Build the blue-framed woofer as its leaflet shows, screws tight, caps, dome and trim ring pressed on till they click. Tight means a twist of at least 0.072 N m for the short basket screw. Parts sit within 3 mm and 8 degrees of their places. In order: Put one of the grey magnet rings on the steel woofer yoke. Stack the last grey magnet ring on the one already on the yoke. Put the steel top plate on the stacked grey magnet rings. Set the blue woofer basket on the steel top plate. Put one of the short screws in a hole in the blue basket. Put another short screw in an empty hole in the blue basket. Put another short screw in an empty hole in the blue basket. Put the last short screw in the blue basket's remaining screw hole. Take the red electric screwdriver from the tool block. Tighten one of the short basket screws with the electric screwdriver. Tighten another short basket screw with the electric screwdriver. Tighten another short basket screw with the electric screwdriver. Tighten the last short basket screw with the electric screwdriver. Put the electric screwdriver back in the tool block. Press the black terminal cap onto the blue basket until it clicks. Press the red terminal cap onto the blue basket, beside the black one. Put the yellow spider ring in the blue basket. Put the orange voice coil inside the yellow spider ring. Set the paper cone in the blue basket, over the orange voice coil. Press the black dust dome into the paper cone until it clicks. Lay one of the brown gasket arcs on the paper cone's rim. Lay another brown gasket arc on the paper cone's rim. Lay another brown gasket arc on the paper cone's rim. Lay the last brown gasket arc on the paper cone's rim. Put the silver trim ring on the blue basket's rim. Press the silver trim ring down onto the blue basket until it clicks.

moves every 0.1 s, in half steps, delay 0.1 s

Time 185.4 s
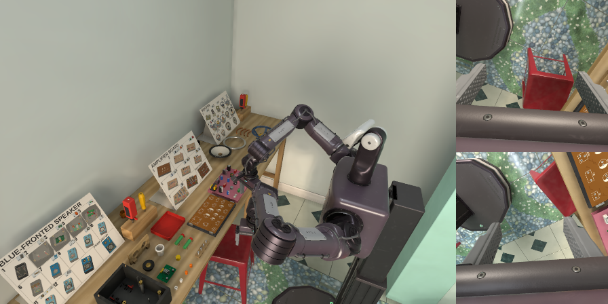C535 R527738495501600500437501578076e588648537 L528743430500600500401500513110e533647362

B543531514
L504498499 B546532515
B547533516
B546533516
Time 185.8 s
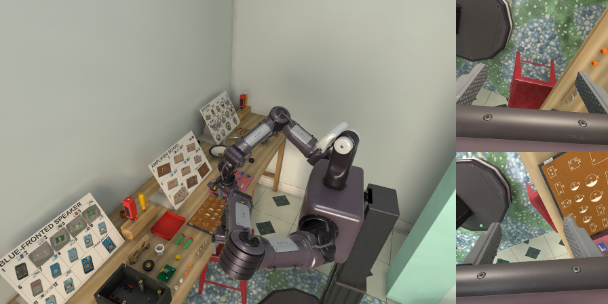C535 R501738485501600500433501575076e561648530 L505743420500600500400500509110e514647353

B545532515
B542529514
B538526512
B532523511
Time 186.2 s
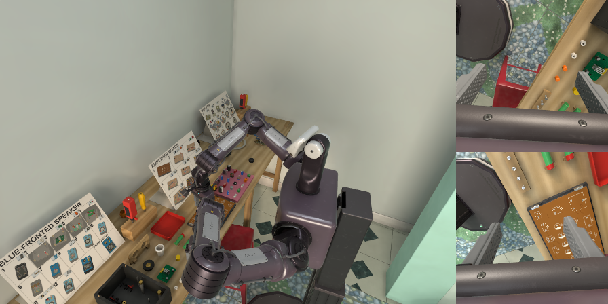C535 R475738474501600500430501571076e533648522 L482743409500600500400500504110e494647342

B526518509
B519513506
B511508503
B504503502
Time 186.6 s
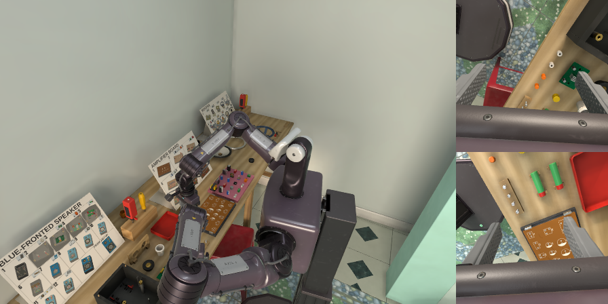C535 R462738468501600500428501570076e516648517 L470743403500600500400500502110e482647335

B505502502
B511505503
B519510505
B526514508
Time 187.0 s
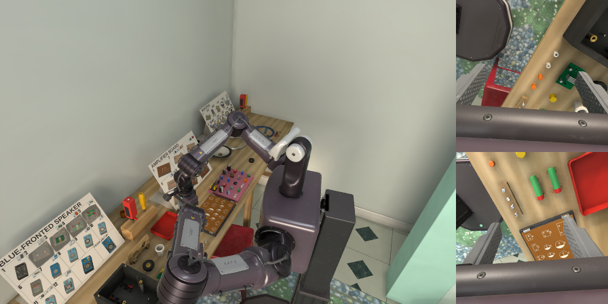C535 R459737467500600500428500569076e512648515 L468743403500600500400500501110e479647334

B533517510
B538519512
B541521513
B544522514
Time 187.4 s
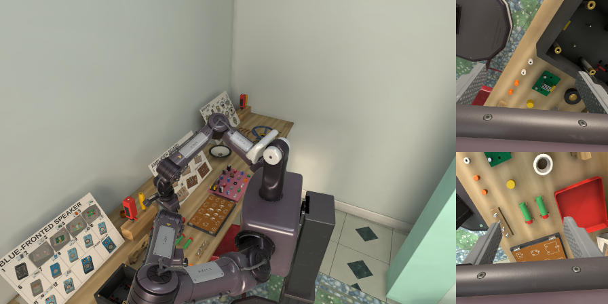C535 R439738460501600500426501567076e493648510 L451743396500600500400500498110e466647329

B546523514
B547524514
B547524514
B546523514
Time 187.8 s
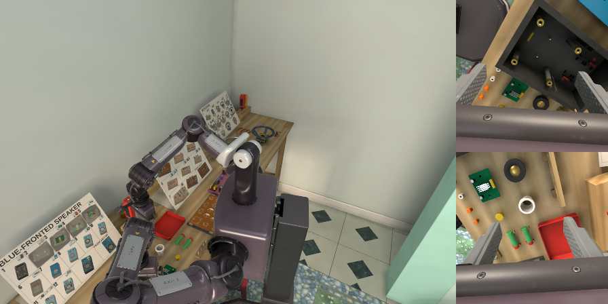C535 R415738450501600500423501564076e468648503 L429743387500600500400500494110e448647320

B543522514
B539520512
B534518511
B529515509
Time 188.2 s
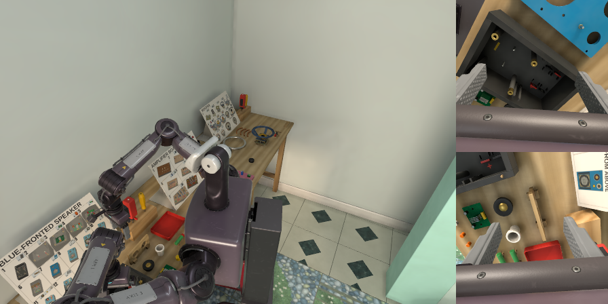C535 R394738440501600500420501560076e443648495 L410743377500600500401500490110e431647311

B523511507
B516508505
B508504503
hold
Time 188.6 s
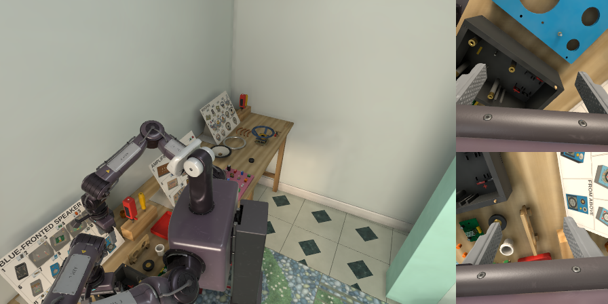C535 R383738434501600500419501559076e430648490 L401743372500600500401500488110e422647306

hold
hold
hold
hold
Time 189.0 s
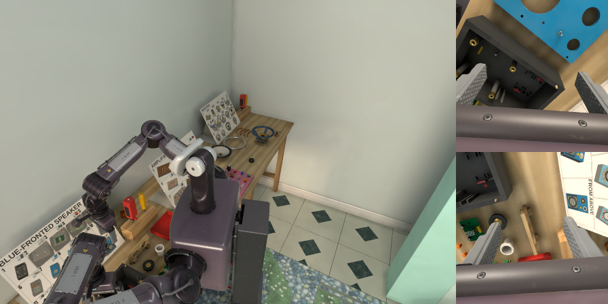C535 R384738435501600500419500559076e429648490 L402743372500600500401500488110e422647306

hold
hold
hold
hold
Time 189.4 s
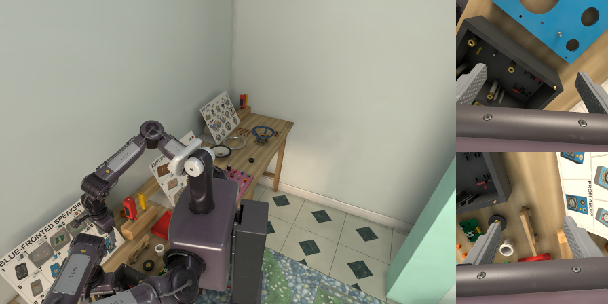C535 R383738434501600500419501559076e429648490 L401743372500600500401500488110e422647306

hold
R500462510500502500500e516468494
R496428524500504500500e533446496
R494422546500504500500e542444504
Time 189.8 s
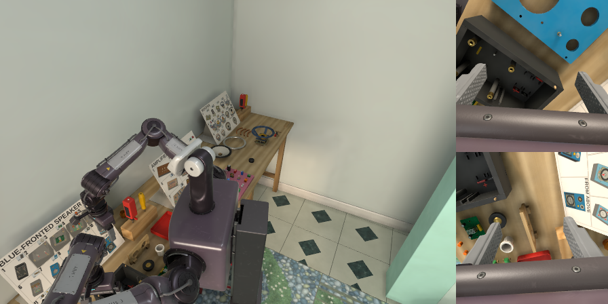C535 R383732436501600500420500559076e431645489 L401743372500600500401500488110e422647306

R491438570500506500500e540460514
R482458588500506500500e532480526
R479480597500506500500e521496529
R479492600500506500500e519502529
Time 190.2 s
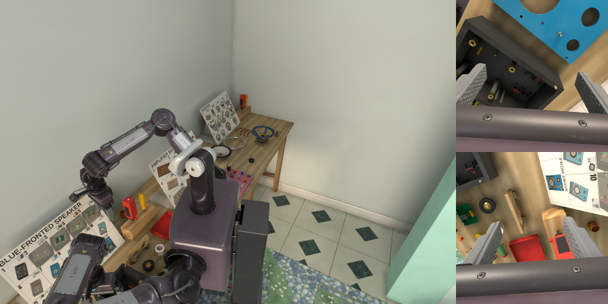C535 R380721452501600500422501563076e440636493 L402743372500600500401500488110e422647306

R481498599500504500500
R481498599501504502500
R481498599501506502500
R481498599500506500500
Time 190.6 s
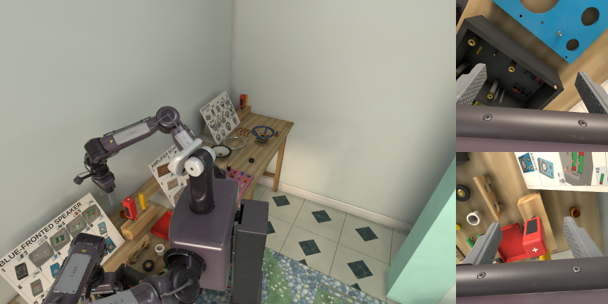C535 R374720474500600500425500566076e444637500 L401743372500600500401500488110e422647306

R481500599500506500500
R481506599501506502500
R482516595501504502500
R483534586503504500500
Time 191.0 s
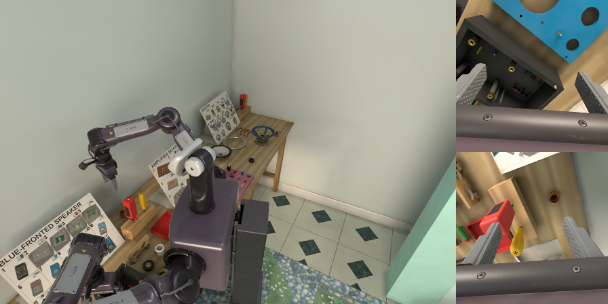C535 R370722496500600499428501569076e445639504 L401743372500600500401500488110e422647306

R484552575503506500500
R488574554500506500500e474560519
R495590535500506500500e478566523
R500598518501506502500e484568524
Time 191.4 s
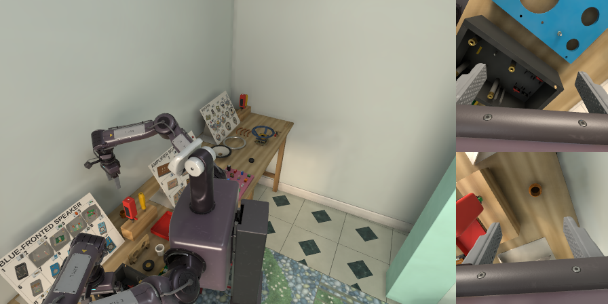C535 R366735511501600499430501572076e441648507 L401743372500600500401500488110e422647306

R501598504500506503500e483568520
R503598497e483570514
R502598496501504502500e482570507
R502594499501506502500e481574502
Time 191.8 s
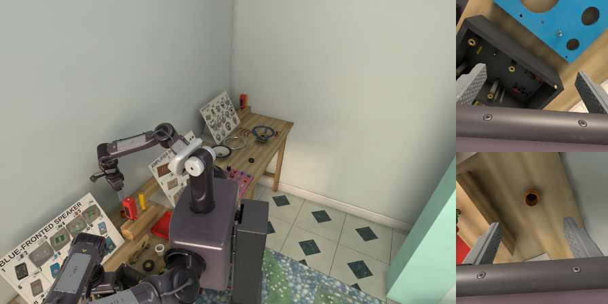C535 R366758512500600500433501574076e438662511 L401743372500600500401500488110e422647306

R502582499
R504548499
R503514497
hold
